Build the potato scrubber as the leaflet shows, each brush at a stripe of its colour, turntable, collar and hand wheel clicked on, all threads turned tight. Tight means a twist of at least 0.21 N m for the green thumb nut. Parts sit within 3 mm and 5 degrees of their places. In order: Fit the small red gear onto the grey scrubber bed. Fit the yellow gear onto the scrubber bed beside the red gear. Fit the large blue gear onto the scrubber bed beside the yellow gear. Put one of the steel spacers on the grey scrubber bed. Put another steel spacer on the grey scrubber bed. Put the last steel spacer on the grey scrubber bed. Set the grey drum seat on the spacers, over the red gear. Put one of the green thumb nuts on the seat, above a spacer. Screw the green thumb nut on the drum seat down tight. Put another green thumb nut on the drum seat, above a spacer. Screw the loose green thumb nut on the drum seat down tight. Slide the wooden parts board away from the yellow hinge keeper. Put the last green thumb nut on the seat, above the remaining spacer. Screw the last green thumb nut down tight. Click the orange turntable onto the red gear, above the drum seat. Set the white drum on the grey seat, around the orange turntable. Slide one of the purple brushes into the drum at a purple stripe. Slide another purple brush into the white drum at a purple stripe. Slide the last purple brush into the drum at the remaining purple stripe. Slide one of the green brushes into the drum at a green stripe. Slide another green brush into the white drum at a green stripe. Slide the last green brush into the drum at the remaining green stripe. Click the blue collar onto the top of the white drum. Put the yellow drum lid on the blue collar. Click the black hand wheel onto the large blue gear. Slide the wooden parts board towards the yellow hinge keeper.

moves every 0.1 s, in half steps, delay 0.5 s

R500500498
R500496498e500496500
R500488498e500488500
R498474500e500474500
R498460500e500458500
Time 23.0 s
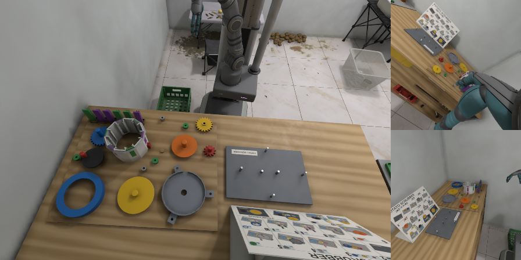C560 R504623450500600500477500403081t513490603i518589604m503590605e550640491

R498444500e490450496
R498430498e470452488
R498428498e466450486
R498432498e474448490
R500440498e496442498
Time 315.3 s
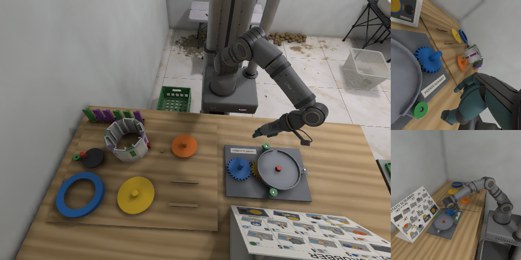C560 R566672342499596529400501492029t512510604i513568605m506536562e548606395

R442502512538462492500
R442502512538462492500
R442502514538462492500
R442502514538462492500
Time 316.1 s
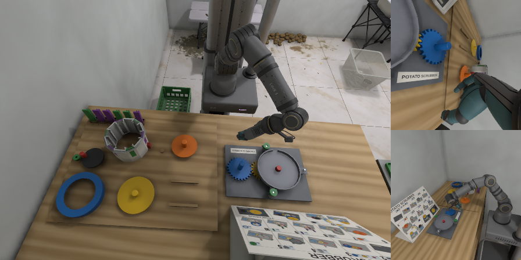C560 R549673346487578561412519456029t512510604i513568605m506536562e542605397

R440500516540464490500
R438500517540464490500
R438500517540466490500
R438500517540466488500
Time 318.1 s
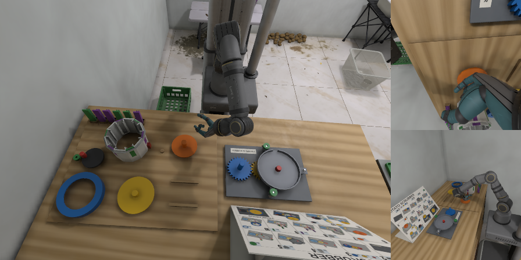C560 R503671359432512572478591464029t512510604i513568605m506536562e528603401

R442504516542472480500
R442504516542472480500
R442504516542472480500
R446504516542472480500
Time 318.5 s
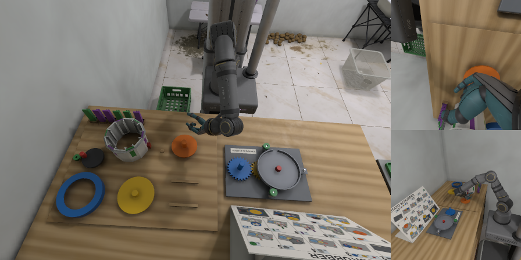C560 R492671361421503561492599486029t512510604i513568605m506536562e524604401

R446504516542472478500
R446506516542474478500
R446506516542474476500
R446508518542474476500
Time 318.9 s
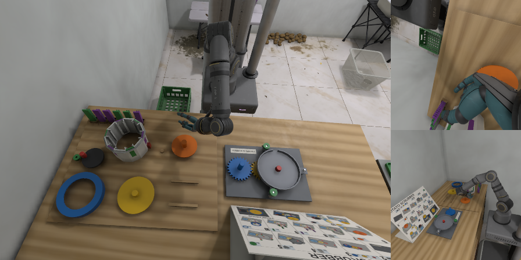C560 R484671363414500551502600505029t512510604i513568605m506536562e522604402

R448508518542474476500
R450510518540474476500
R450510518540476476500
R452512518540476474500
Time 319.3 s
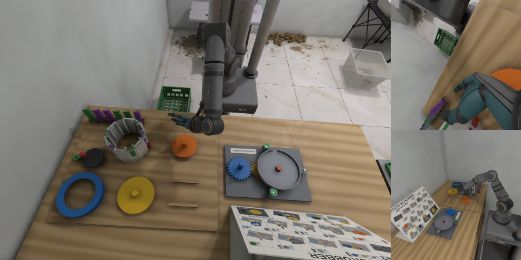C560 R475672365407501536512595530029t512510604i513568605m506536562e519605403

R452512518542476474500
R452512518542476474500
R454512520542476474500e476508508
R454514520540476472500
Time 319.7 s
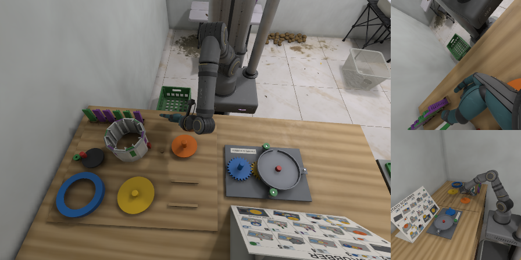C560 R467673368403506523518584552029t512510604i513568605m506536562e516605404

R456514520540476472500
R456516520540478472500
R458516520540478472500
R458518520540478470500
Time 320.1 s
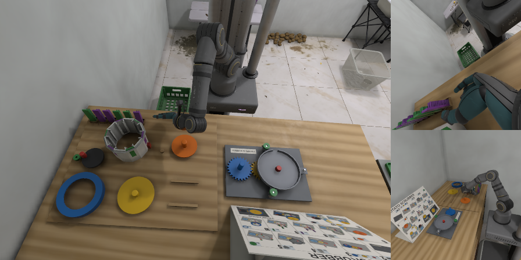C560 R459676370402516514521567571029t512510604i513568605m506536562e514606404

R460518520540478470500
R460518520540478468500
R462520520538480468500
R462520518538480468500
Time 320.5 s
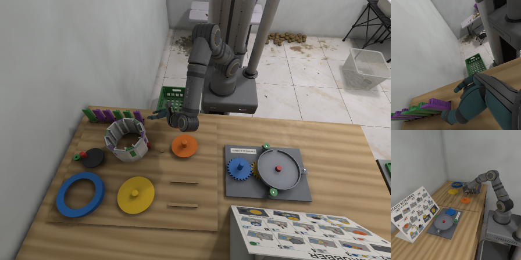C560 R453678373404528506520548586029t512510604i513568605m506536562e510608405

R464520514536480470500
R468520508530484474500
R474518502524486480500
R482514500
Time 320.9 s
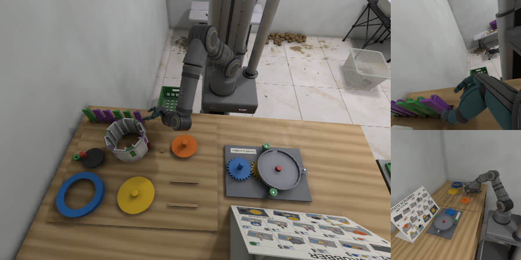C560 R447681376409541503516528595029t512510604i513568605m506536562e508609405

hold
hold
hold
hold
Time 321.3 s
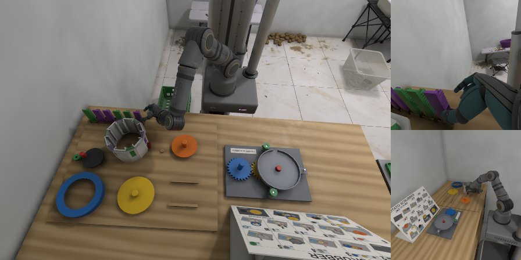C560 R442685378416555504509507599029t512510604i513568605m506536562e505611405

hold
hold
R502498498
hold
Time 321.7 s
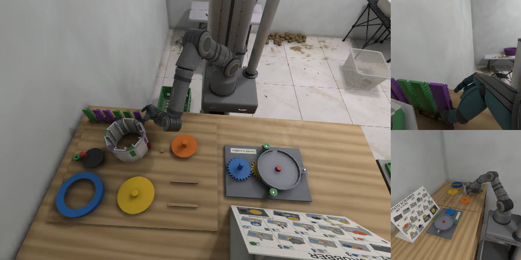C560 R440687378419559504506501600030t512510604i513568605m506536562e503612405

hold
hold
R500500500
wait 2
R498506490502498500500
R496514482502496500500
R496526478
R496536484
R498538490
R498536496
R500524498
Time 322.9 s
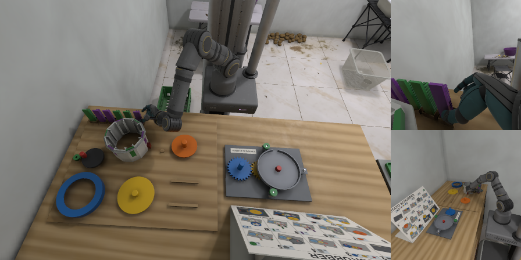C560 R440687378419559504506501600030t512510604i513568605m506536562e504612405

R500514500
hold
hold
hold
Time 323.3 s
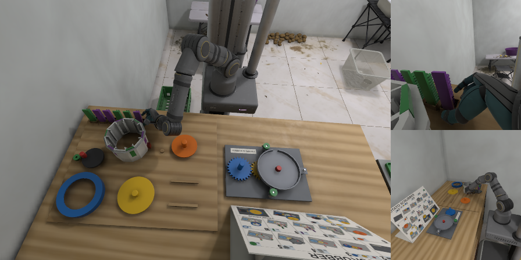C560 R439691376419559503504500600030t512510604i513568605m506536562e502616402

Rt500504500i500497500
Rt500506500i500495500
Ri500495500
Rt500505500i500495500
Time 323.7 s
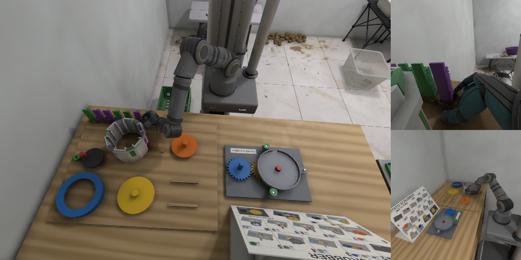C560 R439694375419559503504500600030t513510604i513568605m506536562e501617401

Rt500504500i500495500
Ri500495500
Rt500503500i500495500
Rt500503500i500495500
Rt500501500i500495500
